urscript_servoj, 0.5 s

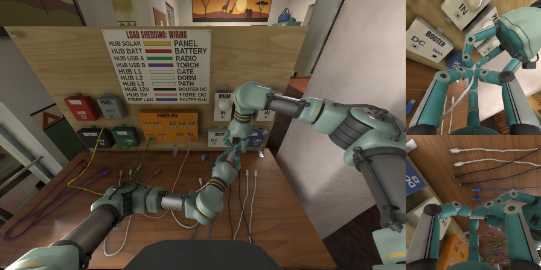R joints 99 29 -90 90 132 -114 -30, 549 -146 219, 6 -1 -100, -61 79 -5, 10, tips 0 -13 131, 10 4 130, -13 8 132. L joints 56 12 -90 116 -12 -86 -82, 521 -127 223, 87 -48 10, -17 -11 98, 3, tips 0 11 143, 8 -4 142, -8 -4 142. Torso joints 359. Base. Head 0 36. Camera 114 -1 609, 81 0 -59, 0 -100 0
servoj([1.7228, 0.5118, -1.5730, 1.5718, 2.2962, -1.9890, -0.5174]) # right
rq_move(237) # right
set_thumb([0.000, -0.013, 0.131]) # right
set_index([0.010, 0.004, 0.130]) # right
set_middle([-0.013, 0.008, 0.132]) # right
servoj([0.9748, 0.2097, -1.5674, 2.0266, -0.2072, -1.5029, -1.4303]) # left
rq_move(249) # left
set_thumb([0.000, 0.011, 0.143]) # left
set_index([0.008, -0.004, 0.142]) # left
set_middle([-0.008, -0.004, 0.142]) # left
set_torso([0.359])
set_base([0.000, 0.000, 0.0000])
set_head([0.0011, 0.6279])

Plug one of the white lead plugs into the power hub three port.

rq_move(255) # right
set_thumb([0.000, -0.009, 0.129]) # right
set_index([0.004, 0.003, 0.126]) # right
set_middle([-0.004, 0.002, 0.127]) # right
servoj([0.9814, 0.2065, -1.5651, 2.0122, -0.2050, -1.4912, -1.4287]) # left
rq_move(255) # left
set_thumb([0.000, 0.005, 0.142]) # left
set_index([0.000, -0.001, 0.139]) # left
set_middle([0.000, 0.000, 0.139]) # left
set_base([0.000, 0.000, -0.0001])
